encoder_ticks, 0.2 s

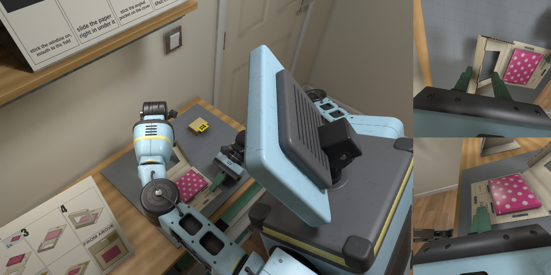R joints 87 47 -86 120 -96 27 -23, 410 -10 29, 9 86 -51, 100 -10 0, 0. L joints 115 2 -86 51 88 -93 -48, 614 24 95, -3 -1 -100, -99 13 2, 45. Torso joints 413. Base. Camera 90 478 990, 38 -52 -76, -79 -61 3
3038,2579,1067,3414,953,2360,1787,0,3357,2076,1068,2633,3052,989,1497,45,413,0,0,2048

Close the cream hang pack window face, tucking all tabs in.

3037,2573,1059,3405,942,2372,1794,0,3372,2096,1091,2679,3090,923,1529,44,412,0,0,2048
